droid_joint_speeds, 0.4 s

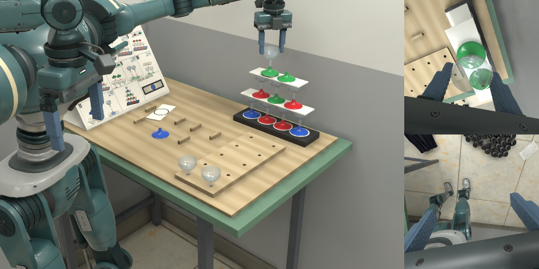R joints -10 126 36 122 -49 88 -134, 319 -268 416, 0 0 -100, 0 -100 0, 110. L joints 91 74 -78 61 -96 101 -70, 436 611 292, 0 0 -100, 83 55 0, 55. Torso joints 502. Base. Camera 804 -887 807, -33 81 -48, 93 37 -1

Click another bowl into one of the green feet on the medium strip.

[0.00, 0.00, 0.00, 0.00, 0.00, 0.00, 0.00, 0.00, -0.02, 0.01, 0.00, 0.01, 0.01, -0.03, -0.02, 0.33, 0.000, 0.000, 0.000, 0.000]
